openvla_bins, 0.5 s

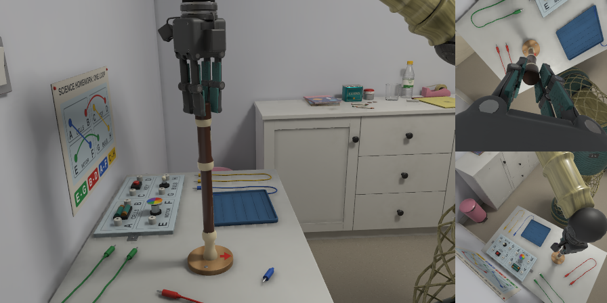R -47 -89 706, 2 95 31, 72 -22 65, 27. Camera 465, -3 -95 -30

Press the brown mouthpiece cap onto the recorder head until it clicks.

128 128 128 128 128 128 117
